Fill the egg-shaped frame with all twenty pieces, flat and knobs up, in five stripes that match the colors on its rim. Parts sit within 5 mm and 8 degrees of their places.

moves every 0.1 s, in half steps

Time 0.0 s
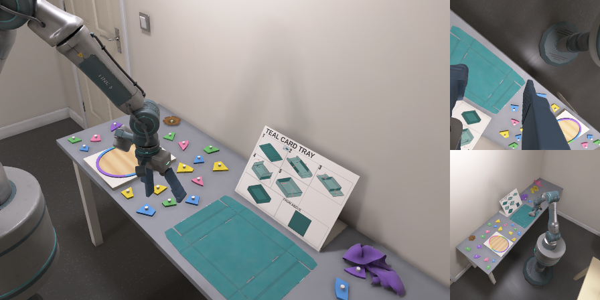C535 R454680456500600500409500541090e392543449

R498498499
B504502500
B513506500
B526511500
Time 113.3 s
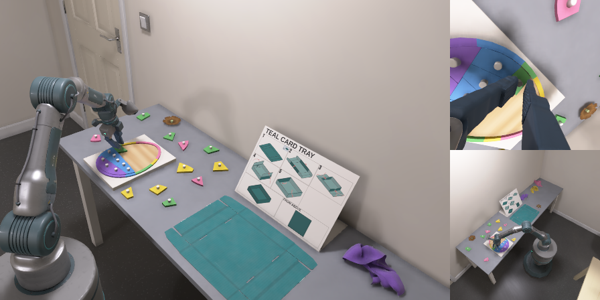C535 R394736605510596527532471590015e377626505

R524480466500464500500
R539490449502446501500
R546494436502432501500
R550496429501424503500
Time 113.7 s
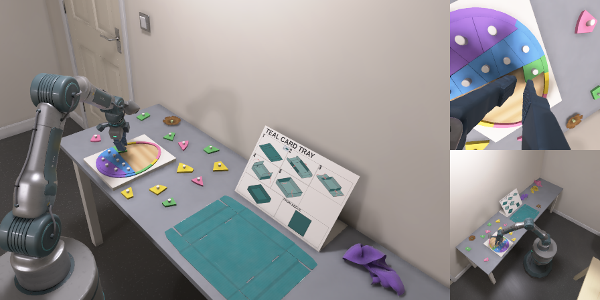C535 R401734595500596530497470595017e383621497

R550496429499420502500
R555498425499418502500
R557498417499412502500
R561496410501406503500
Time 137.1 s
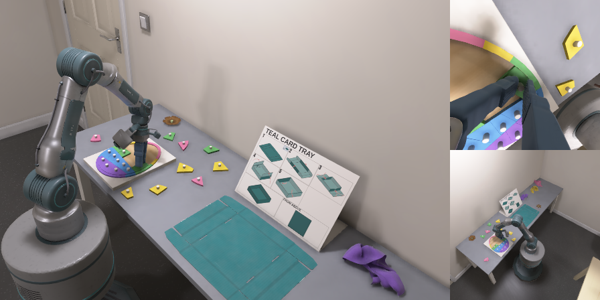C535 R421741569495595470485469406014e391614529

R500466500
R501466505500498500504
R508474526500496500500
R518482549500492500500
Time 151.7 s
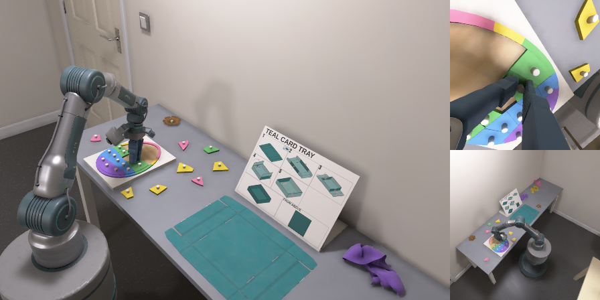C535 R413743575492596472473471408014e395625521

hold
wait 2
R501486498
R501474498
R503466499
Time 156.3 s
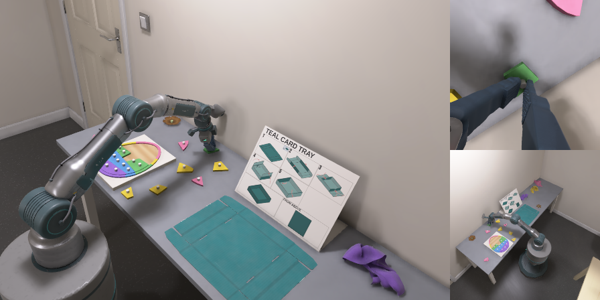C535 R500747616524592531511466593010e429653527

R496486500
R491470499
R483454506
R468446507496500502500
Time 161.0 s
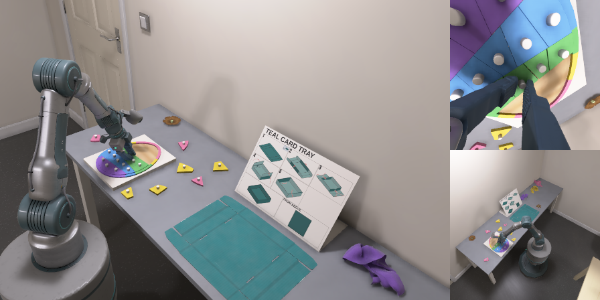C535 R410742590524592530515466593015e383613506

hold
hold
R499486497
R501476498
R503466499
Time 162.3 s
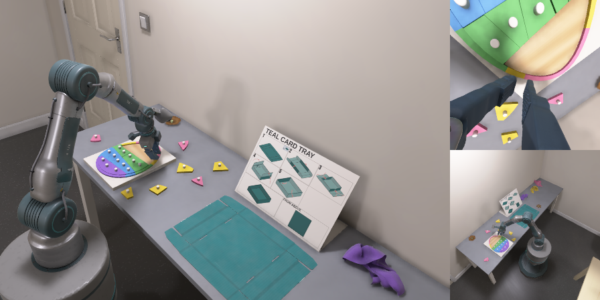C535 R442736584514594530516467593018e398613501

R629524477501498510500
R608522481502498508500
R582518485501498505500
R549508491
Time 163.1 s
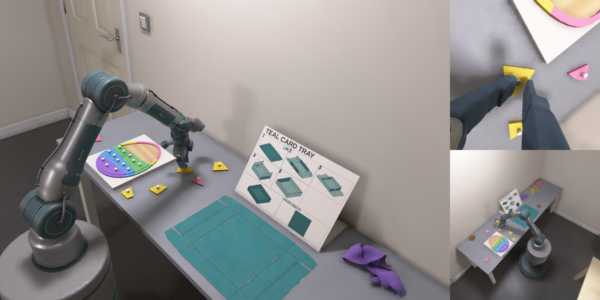C535 R469742579506595532518468593018e416621503

R497498498
R497500498
R497508498
R498518499
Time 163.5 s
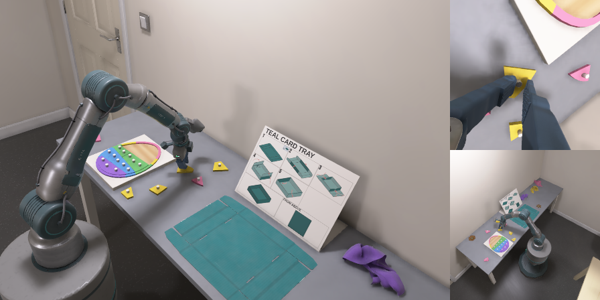C535 R469744579506595532517468593018e416621504

R498522499
R498520499
R498510499
R498502499
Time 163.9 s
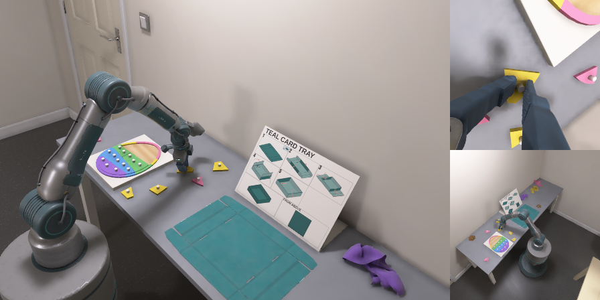C535 R469747579506595532517468593017e417623505

R498500499500500500490
hold
hold
hold
hold
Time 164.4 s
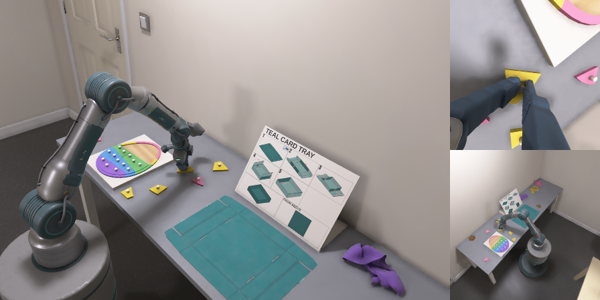C535 R469748579506595531518468593011e418623505

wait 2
R497498501500500500490
hold
R498498499
hold
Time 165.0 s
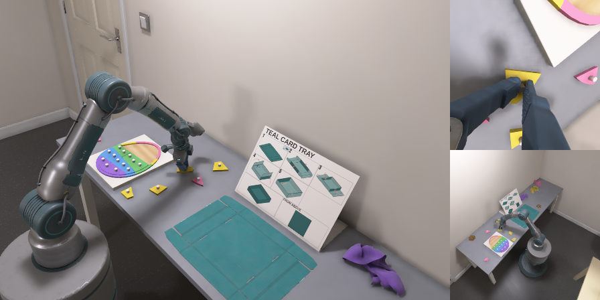C535 R469748579506595531518468593010e418623506

hold
hold
R498484499
R498468499
R496454500501498498500
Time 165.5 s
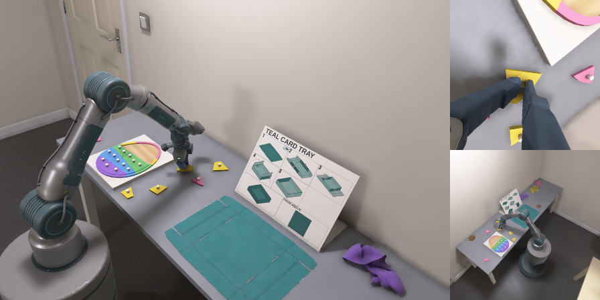C535 R469745579506595531518468593010e417622504

R489452503500496500500
R472454512500490500500
R451460520500482500500
R423474534498470499500
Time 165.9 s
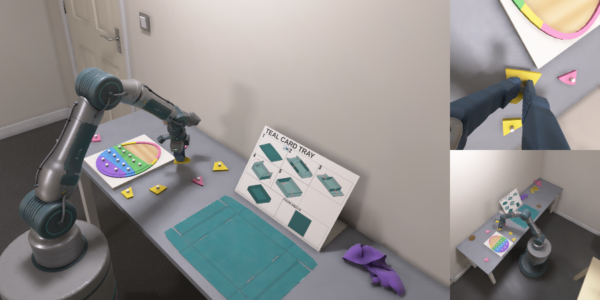C535 R464736581504595532510468594010e412618502

R400488546497460501500
R384496553499454502500
R377496554501452503500
R374496554501452503500
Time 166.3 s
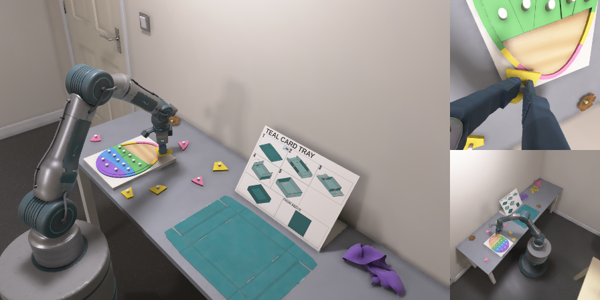C535 R440734593494595530479470593010e404617507

R376498555499452502500
R379498555499452502500
R383498550501454503500
R402502543501460503500
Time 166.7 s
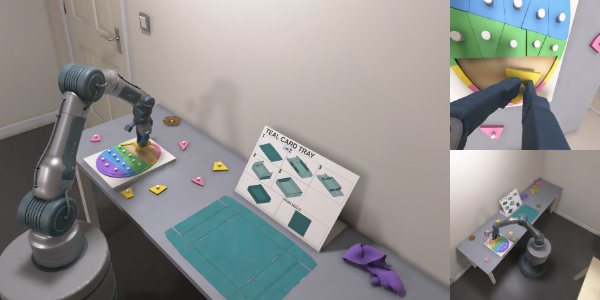C535 R415734605485596525448471581010e396620514

R424506532501470503500
R454504520502480501500
R479502509502490501500
R492498502
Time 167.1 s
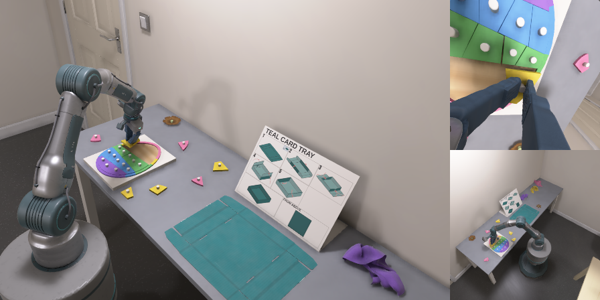C535 R403736610480596522436471571010e393623519

R498498499
hold
hold
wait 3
R502506497498500499500
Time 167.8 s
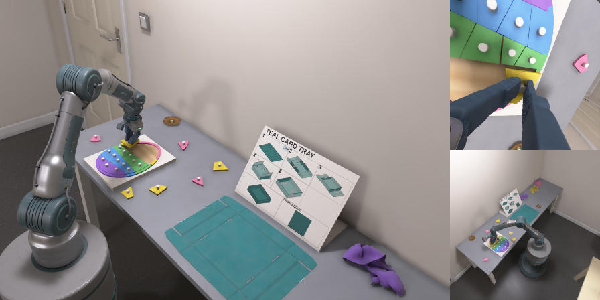C535 R403736610480595522436470571010e393623519

R504516498498500496500
R504520498
R501518498
R501514498
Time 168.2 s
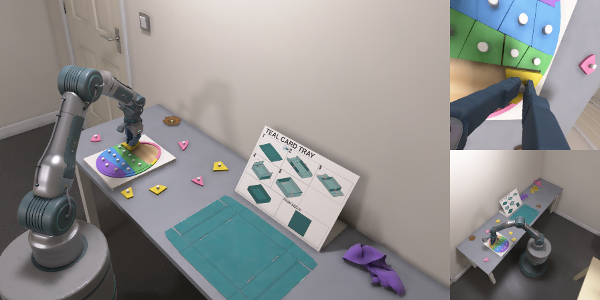C535 R404740610481596521436472571010e393624521

R499512497
R494506499
R488502500
R488502500
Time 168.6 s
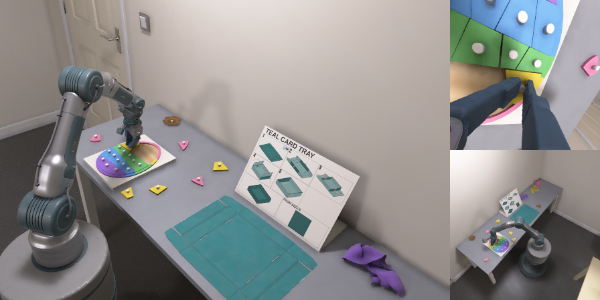C535 R402742610482596521436472571010e393625522

hold
R498500499
R498498499499500502504
hold
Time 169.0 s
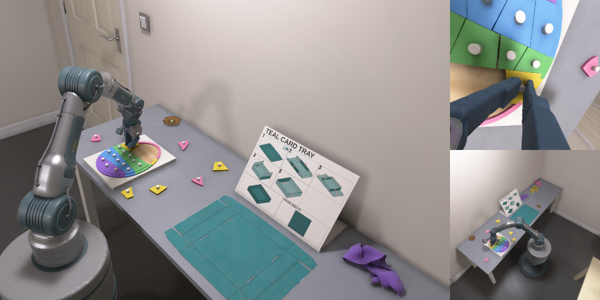C535 R402743611481596521436472571010e393625522

hold
hold
hold
R499498497500500500510
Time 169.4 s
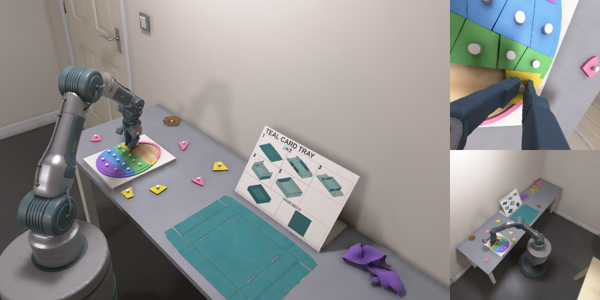C535 R402743611481596520436472571015e393625522

R499498497500500500504
hold
R501500498
hold
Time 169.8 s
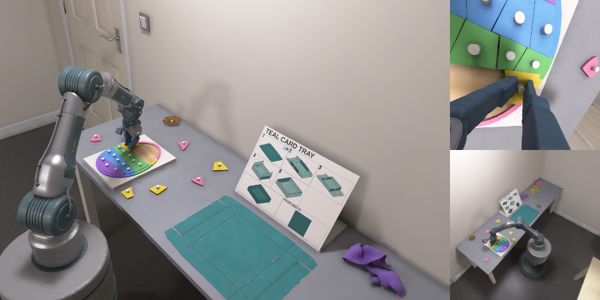C535 R402743611481596520436472571014e393625522

hold
hold
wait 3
R499486497
R499474497
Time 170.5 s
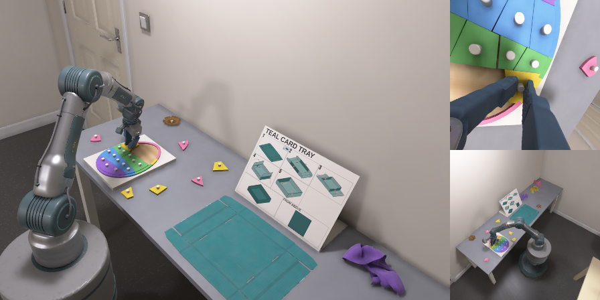C535 R402741610481596520436472571014e393625522

R502464497
R504464493502496501503
R511470476502484501500
R523480456500468500500
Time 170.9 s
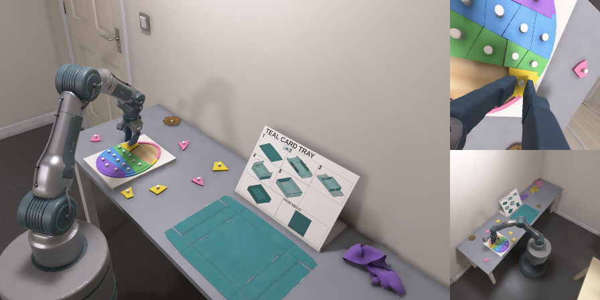C535 R403735607479596520430472566017e392622518

R538488430500450500500
R550496409501434503500
R558496395501424503500
R562498388499420502500
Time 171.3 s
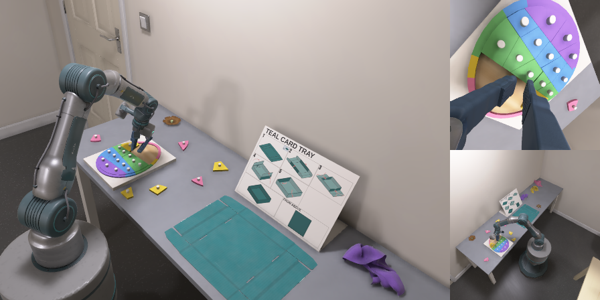C535 R414734587472596508407471523017e398619512

R563498386499420502500
R565500387499418502500
R565506387497418501500
R565510387496418500500
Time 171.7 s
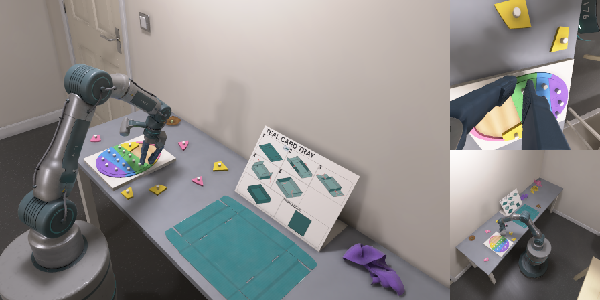C535 R428735563471595491411470466017e404617505

R565518387496420500500
R564524394497424501500
R555526412498434499500
R543522430497448498500
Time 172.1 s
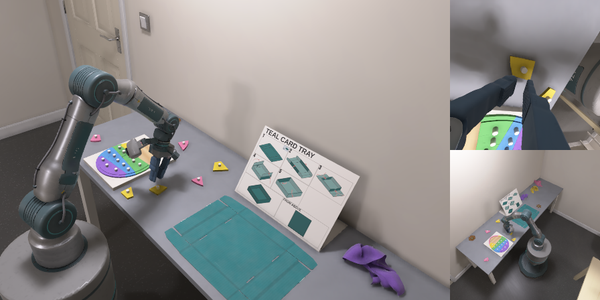C535 R440740542479595478440470426017e409616501

R525514457497468498500
R512506479497484498500
R505502491
hold
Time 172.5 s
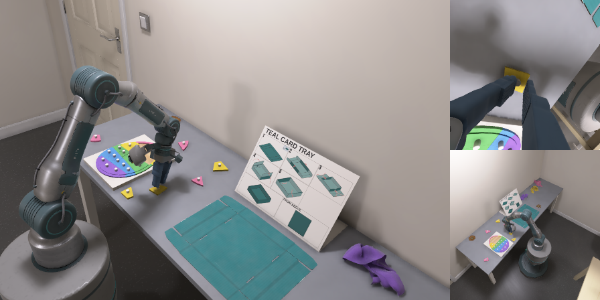C535 R443742538482595474448468420017e410617501

hold
hold
hold
R497510501
R497522501
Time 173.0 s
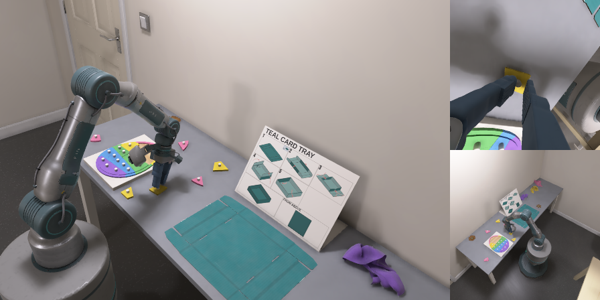C535 R443744538482595474448468421017e410617501

R498524499
R498518499
R498510499
hold
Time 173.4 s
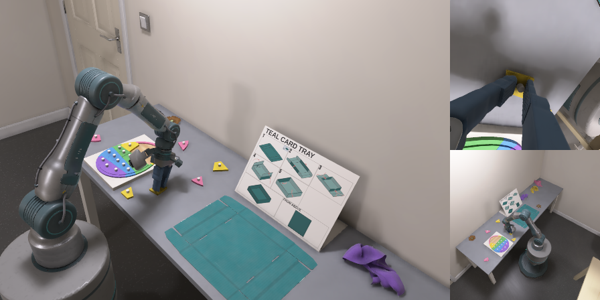C535 R443748538482595474448468421017e412619503

hold
R498500499501500498490
hold
hold
hold
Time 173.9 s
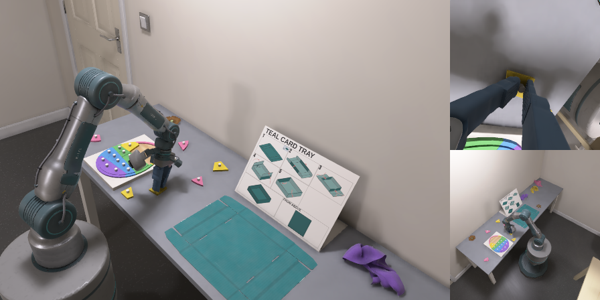C535 R443748538483595474448469420011e412619503

hold
hold
R498482499
R498466499
R497456501500502500500
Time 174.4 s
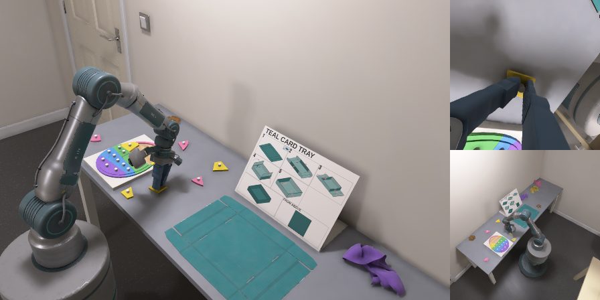C535 R443744538483595474448469420011e410617502

R495454504500506500500
R491456516499518502500
R484462532499534502500
R476476553500554500500
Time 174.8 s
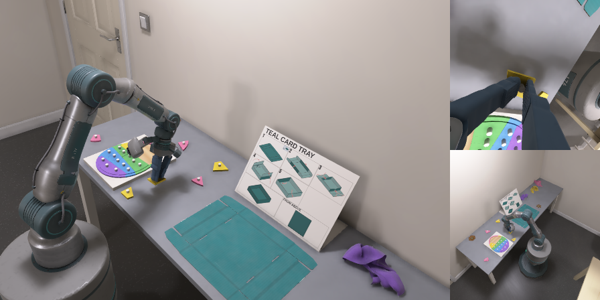C535 R442736542479595476437469429011e408615499

R469488570503570499500
R465496581503580499500
R465498586503586499500
R465500588503588499500
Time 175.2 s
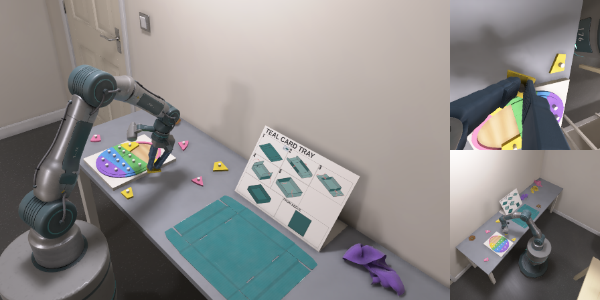C535 R435734559471595491408470474011e408617503

R467498589503588499500
R469498586503586499500
R469498582503582499500
R474502568503570499500
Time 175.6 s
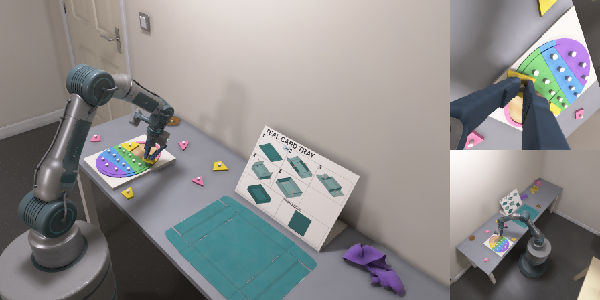C535 R428734578472595510411470534011e405618506

R482504555503554499500
R490504533503534499500
R495504516501518498500
hold
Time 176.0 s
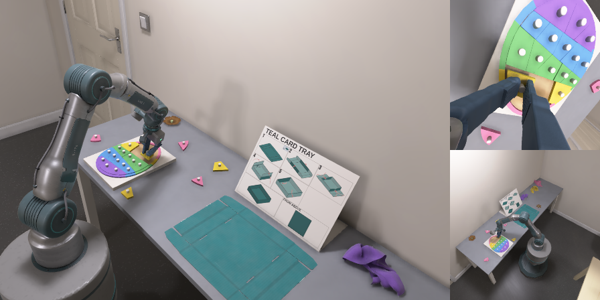C535 R426736586476595518424470558011e403618508

hold
hold
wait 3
R498506499
R498514499
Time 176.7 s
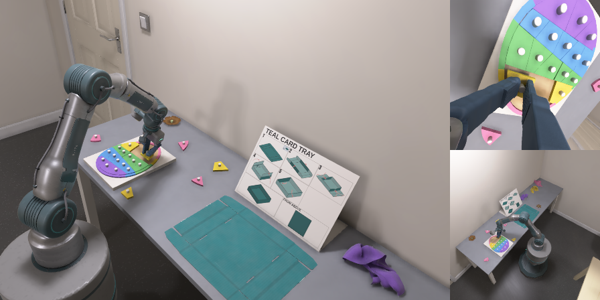C535 R426736586477596518424470558011e403618508

R498518499
R499516497
R499514497
R499514497
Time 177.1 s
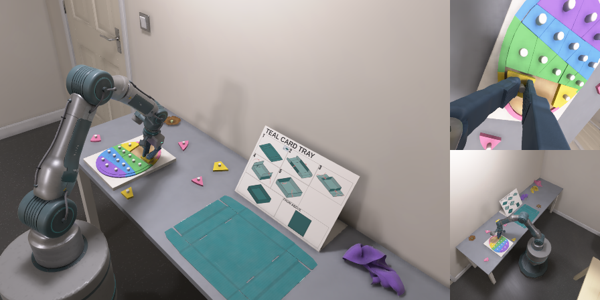C535 R426741586476596518424470558011e404620510

R499510495
R498504492
R497500494
hold
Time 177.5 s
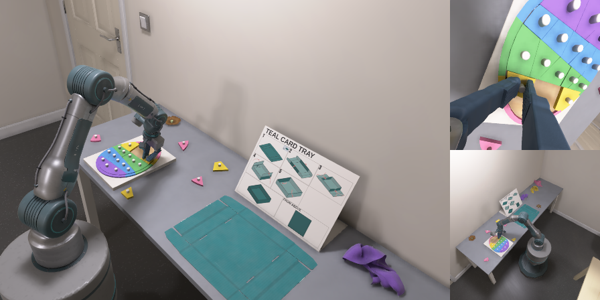C535 R426742585477596518424470558011e404620510

hold
hold
hold
R497500498
hold
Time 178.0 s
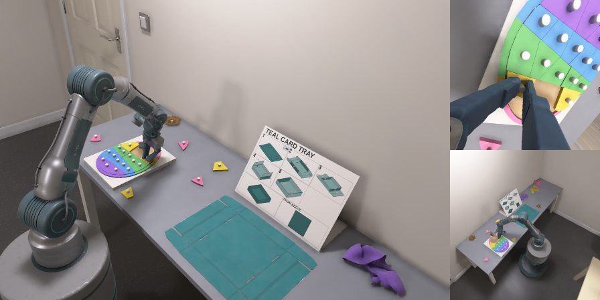C535 R426742585477596518424471558011e404620510

hold
R497500498500498500510
R497500498500498500504
hold
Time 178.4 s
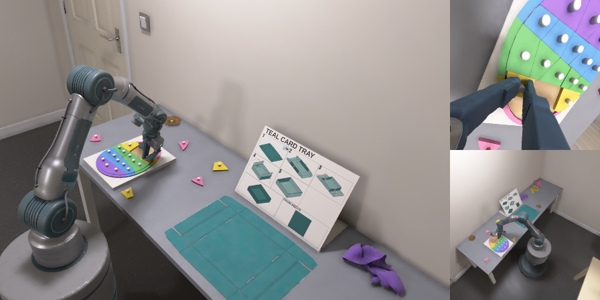C535 R425743585477596518423471557016e404620510

hold
hold
hold
hold
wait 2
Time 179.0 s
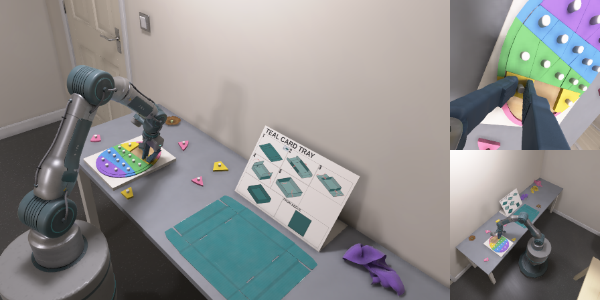C535 R425743585477596518423471557015e404620510

R499486497
R499474497
R499466497
R498464492500500500503
